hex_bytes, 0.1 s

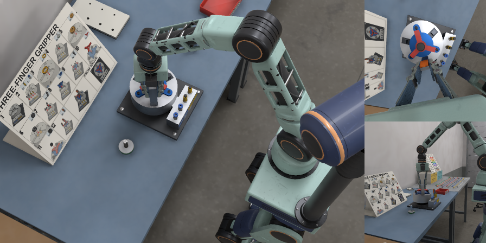R -74 1678 817, 0 100 0, 100 0 5, 23. Base. Camera 1849, 1 92 39, 100 -1 0

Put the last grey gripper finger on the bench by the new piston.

8008007B3800800800FFF800800800
